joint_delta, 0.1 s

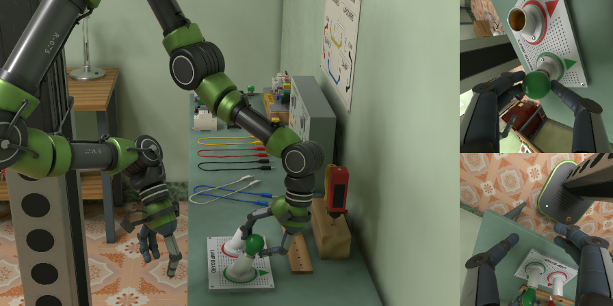R joints -43 -49 120 -40 -81 -72, 161 -244 115, 0 0 -100, -57 82 0, 56, tips 0 -37 145, 12 36 146, -12 36 147. L joints -43 31 40 12 -68 -169, 375 -148 98, -63 16 -76, 62 -49 -62, 37, tips 0 29 145, 12 -25 147, -12 -26 146. Torso joints 816. Base. Camera 227 -1395 906, 6 91 -42, 100 -6 1

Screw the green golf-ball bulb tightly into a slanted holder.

R501500500500501499501t500500500i500500500m500500500 L500500501456486617502t500502500i500498500m500498500 B500500500
